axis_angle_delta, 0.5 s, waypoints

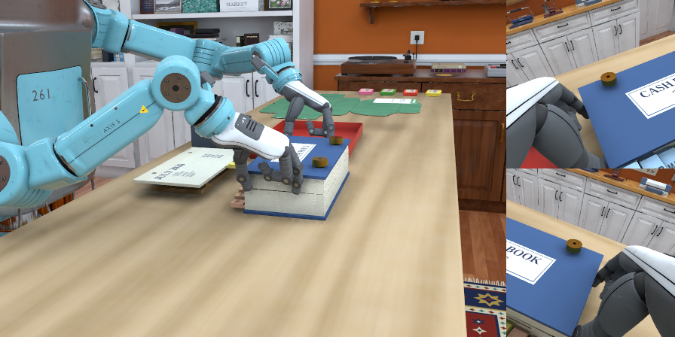R 639 -131 54, 1 44 -90, 100 -2 -1, 42, tips 10 8 124, 12 86 125, 6 44 74. L 639 134 57, 1 -45 -89, -100 -3 1, 42, tips 10 -8 124, 12 -86 126, 6 -44 74. Base. Camera 865 -906 309, -30 91 -27, 95 31 -2

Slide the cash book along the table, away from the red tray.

right position: -0.2 1.2 2.2; rotation: 0.75 -0.11 0.66 2.2; gripper: 4.1; thumb: 0.5 0.0 0.0; index: 0.3 -0.2 0.0; middle: 0.0 0.0 -0.1
left position: -0.4 -1.4 2.0; rotation: -0.57 -0.24 -0.79 1.9; gripper: 4.2; thumb: 0.6 0.0 0.1; index: 0.3 0.1 0.0; middle: 0.0 0.0 -0.1
base: 0.0 0.0 0.0
